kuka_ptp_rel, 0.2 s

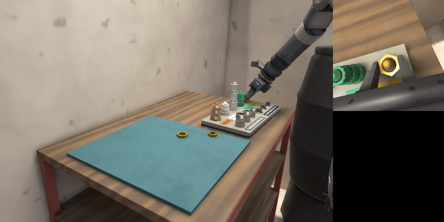R joints 53 65 60 43 39 100, 532 -467 862, 56 -3 -82, -5 -100 0, 38. Torso joints 530. Base. Camera 204 628 1168, 55 -77 -32, -81 -59 0

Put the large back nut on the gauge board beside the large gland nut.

PTP_REL {A1 -0.01, A2 0.03, A3 -0.02, A4 0.06, A5 -0.01, A6 -0.01}
GRIP(49.3)
